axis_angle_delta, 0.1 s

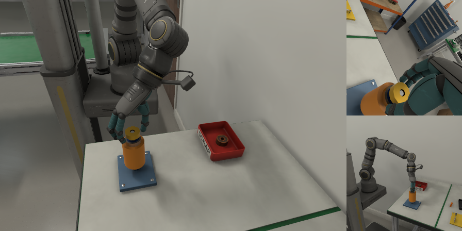R 89 -429 139, 0 1 -100, -85 -53 -1, 42, tips 13 12 105, 17 67 106, 3 66 106. Camera 116 -794 467, 14 78 -61, 99 -14 4

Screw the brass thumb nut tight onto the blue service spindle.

position: 0.0 0.2 0.1; rotation: 0.00 0.00 1.00 33.5; gripper: 4.2; thumb: 0.0 0.0 0.0; index: 0.0 0.0 0.0; middle: 0.0 0.0 0.0
